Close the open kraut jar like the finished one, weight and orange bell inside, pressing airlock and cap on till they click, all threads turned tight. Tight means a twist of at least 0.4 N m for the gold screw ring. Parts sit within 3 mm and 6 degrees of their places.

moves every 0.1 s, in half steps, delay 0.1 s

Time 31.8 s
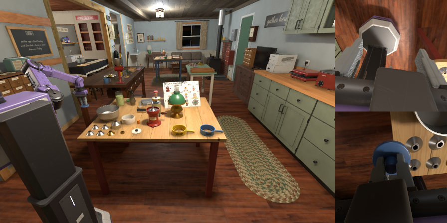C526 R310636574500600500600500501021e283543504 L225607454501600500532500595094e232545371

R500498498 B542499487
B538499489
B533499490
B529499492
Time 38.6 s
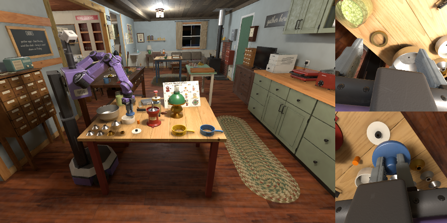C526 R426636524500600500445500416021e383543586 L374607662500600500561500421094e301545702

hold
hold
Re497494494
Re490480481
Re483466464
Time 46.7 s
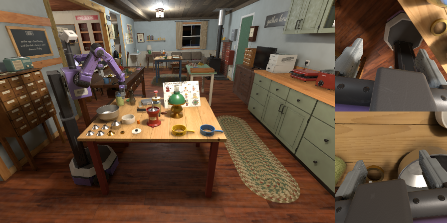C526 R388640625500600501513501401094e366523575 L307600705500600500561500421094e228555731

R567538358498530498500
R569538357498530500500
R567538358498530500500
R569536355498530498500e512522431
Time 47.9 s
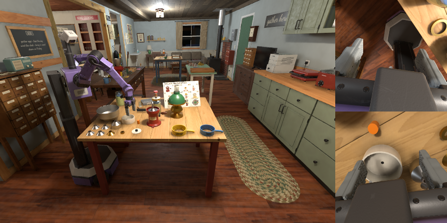C526 R418657562500600501466501406094e371534544 L307600705500600500561500421094e228555731

R560558363498530500500
R550570385498528500500
R537574412498524498500
R522558445498518498500
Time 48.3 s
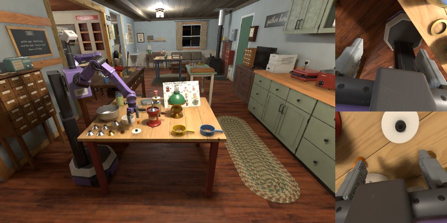C526 R426664544499600501453500412094e376542539 L307600705500600500561500421094e228555731

hold
hold
L498500500
hold
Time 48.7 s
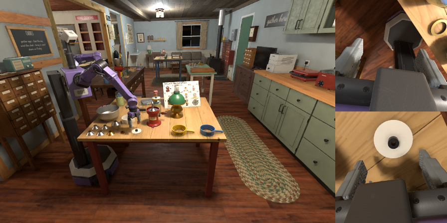C526 R429671538500600500446500416094e379549537 L307600705500600500561500421094e228555731

hold
R506514491
R511528482500500500480
R514548477
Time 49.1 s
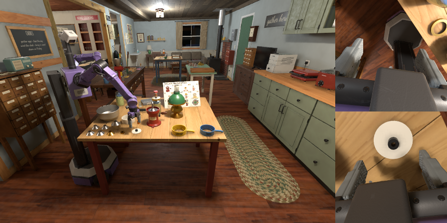C526 R429672537500600500446500416094e380549537 L307600705500600500561500421094e228554731

R512560479500500500460
R508562486500500500472
R502554491
R501536496
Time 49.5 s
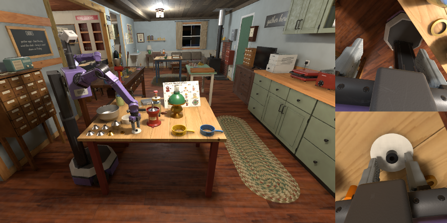C526 R431681534499600500446500416046e382556535 L307600705500600500561500421094e228554731

hold
R500508500
hold
hold
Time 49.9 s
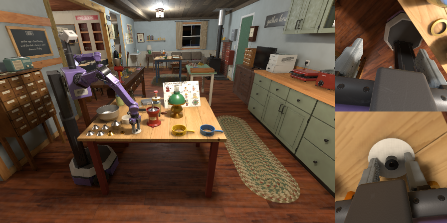C526 R431684534500600500446500416046e384560535 L307600705500600500561500421094e228554731

hold
R500500500500500500472
hold
hold
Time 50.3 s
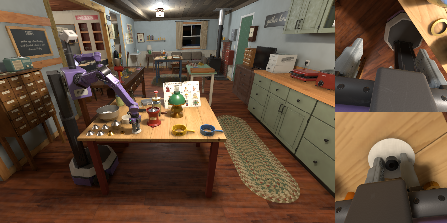C526 R431684534500600500446500416022e384560535 L307600705500600500561500421094e228554731

hold
R498494500500498500500
R497472507500494500495
R495446515500488500500
R484424544500478500500e476430515
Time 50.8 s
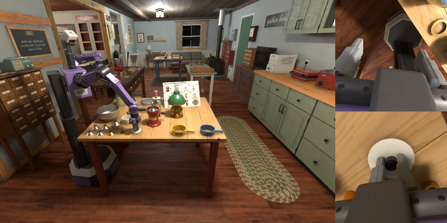C526 R431683534500600500448500415022e384559535 L307600705500600500561500421094e228554731

R471416572500470500500e472418527
R458422601500464500500e475416541
R449434621500462500500e479422555
R445446634500460502500
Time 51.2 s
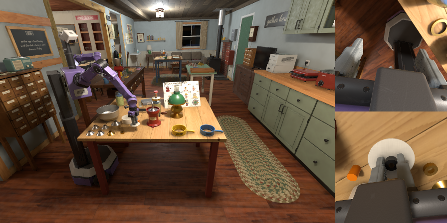C526 R427671545501600500461500408022e380548538 L307600705500600500561500421094e228554731

R442454641500460502500
R441456645500458502500
R439458645500458502500
R439456645502458502500e480454569
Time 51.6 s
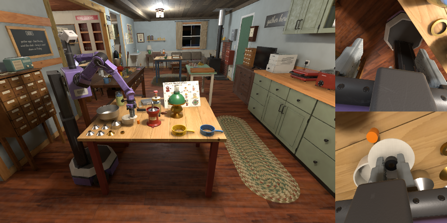C526 R419663566500600499481500402022e378538549 L307600705500600500561500421094e228554731

R441454643502458502500e477458563
R440450641502458500500e472462558
R440448639500458500500e472464556
R440446639500458500500e471468554
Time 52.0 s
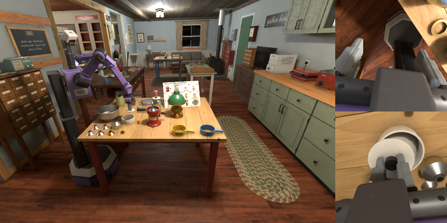C526 R409656587500600500503500400022e374531560 L307600705500600500561500421094e228554731

R438446639500458502500
R438448639502458502500
R436450640502458502500
R432454641502458502500
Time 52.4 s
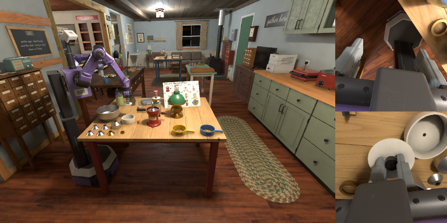C526 R400648608501600500525499403022e370526569 L307600705500600500561500421094e228554731

R430458641500458502500
R429464643500458502500e487500563
R427470644502458502500e492506567
R427474644502458502500e493512570
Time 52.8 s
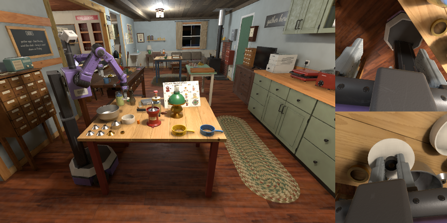C526 R390642629500600499546499411022e366524579 L307600705500600500561500421094e228554731

R425478644502458502500e492516577
R423482644502458502500e490520581
R420486643502458502500e489526585
R420490643502458502500e488532588
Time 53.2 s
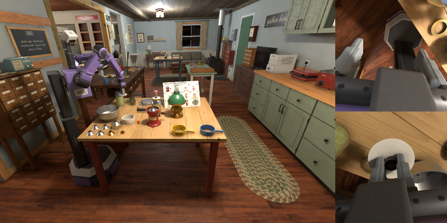C526 R378638650500600499564499423022e364525590 L307600705500600500561500421094e228555731

R420492643502458502500e484538590
R420494643502458500500e482544593
R420494639502458500500
R426496627502462500500
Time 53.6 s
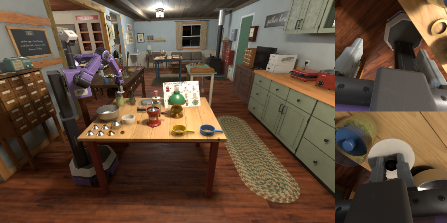C526 R366637672500600499579499439022e362531604 L307600705500600500561500421094e228555731

R435498612502468502500
R455500577502478502500
hold
hold
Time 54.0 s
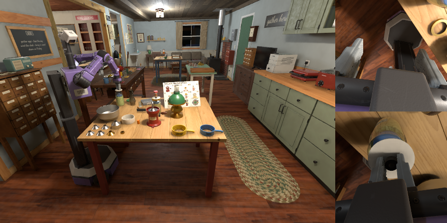C526 R357637688500600500588500453022e358538616 L307600705500600500561500421094e228554731

hold
hold
hold
R497510494494500503500
